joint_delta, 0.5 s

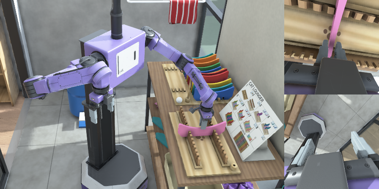R joints 79 101 130 122 -12 -147 85, 329 -429 419, 0 0 -100, 0 -100 0, 94. L joints 60 22 112 68 -85 -107 119, 585 123 105, 0 0 -100, 68 -73 0, 20. Torso joints 831. Base. Camera 1026 -1141 1244, -46 67 -59, 81 59 4

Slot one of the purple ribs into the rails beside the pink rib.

R500500500500500500501500 L505690526734620407584500 B500500500
